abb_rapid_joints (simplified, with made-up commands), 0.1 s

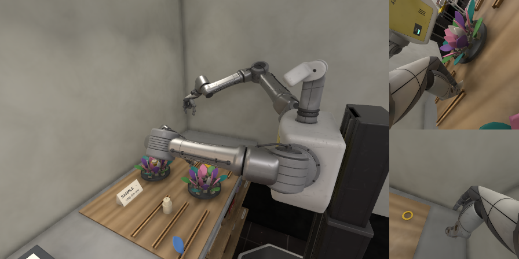R joints 113 74 -114 104 76 -55 73, 725 -361 252, 0 0 -100, 96 -26 0, 34, tips 13 16 134, 16 86 135, 7 48 80, -11 44 71. L joints 91 26 -104 63 -27 82 24, 556 -67 62, -5 -43 -90, 100 -7 -2, 0, tips 17 -41 135, 18 -56 136, 7 -48 71, -11 -45 63. Torso joints 628. Base. Camera 101 726 641, 44 -81 -38, -88 -47 -3
T_ROB_R: MoveAbsJ [113.4,74.5,-113.8,103.9,76.5,-55.2,73.2], v10, fine, tool0;
T_ROB_R: g_MoveTo 34.0;
T_ROB_R: Set_thumb [13.0,16.4,134.0];
T_ROB_R: Set_index [15.9,85.6,135.4];
T_ROB_R: Set_middle [6.8,47.6,79.8];
T_ROB_R: Set_ring [-10.6,43.7,71.1];
T_ROB_L: MoveAbsJ [91.4,25.8,-104.4,63.2,-27.3,81.5,23.9], v10, fine, tool0;
T_ROB_L: g_MoveTo 0.0;
T_ROB_L: Set_thumb [16.9,-40.7,134.5];
T_ROB_L: Set_index [17.8,-56.4,135.8];
T_ROB_L: Set_middle [6.6,-47.6,70.6];
T_ROB_L: Set_ring [-10.5,-44.7,62.9];
Set_torso [627.7];
Set_base [0.0,0.0,0.0];

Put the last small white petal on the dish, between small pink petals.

T_ROB_R: MoveAbsJ [113.4,74.4,-113.8,103.8,76.5,-55.2,73.2], v20, fine, tool0;
T_ROB_R: g_MoveTo 33.7;
T_ROB_R: Set_thumb [12.6,16.1,133.7];
T_ROB_R: Set_index [15.6,85.2,134.7];
T_ROB_R: Set_middle [6.8,47.5,79.2];
T_ROB_R: Set_ring [-10.6,43.7,71.2];
T_ROB_L: MoveAbsJ [92.3,26.1,-104.5,63.5,-26.5,82.1,24.1], v80, fine, tool0;
T_ROB_L: Set_thumb [17.9,-48.7,132.2];
T_ROB_L: Set_index [18.8,-48.0,132.8];
T_ROB_L: Set_middle [6.6,-48.2,69.2];
T_ROB_L: Set_ring [-10.5,-44.9,62.2];
Set_base [0.1,0.0,0.0];
